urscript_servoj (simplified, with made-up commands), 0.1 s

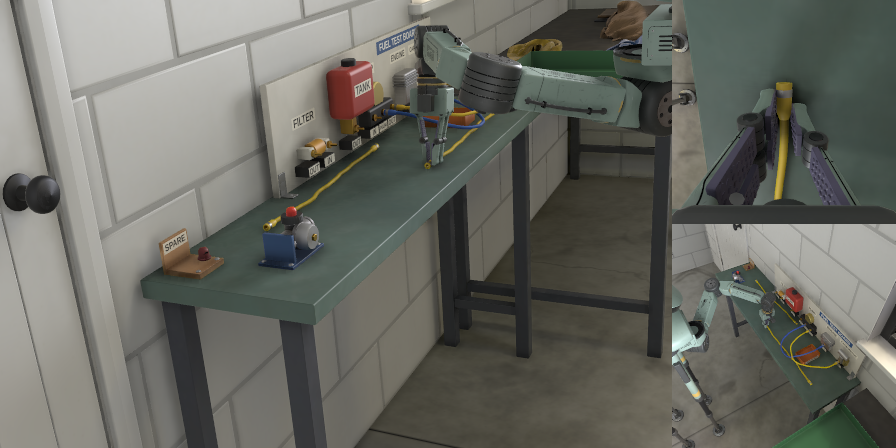R joints -55 105 82 112 -102 -101 -148, 670 19 821, -1 17 -99, 100 1 -1, 12. Torso joints 522. Base. Camera -22 1708 1361, 46 -82 -35, -88 -46 -9
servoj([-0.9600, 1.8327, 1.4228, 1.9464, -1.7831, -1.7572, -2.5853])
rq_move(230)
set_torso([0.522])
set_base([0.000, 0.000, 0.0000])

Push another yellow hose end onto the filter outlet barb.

servoj([-0.9573, 1.8513, 1.3944, 1.9327, -1.8042, -1.7785, -2.5827])
rq_move(254)
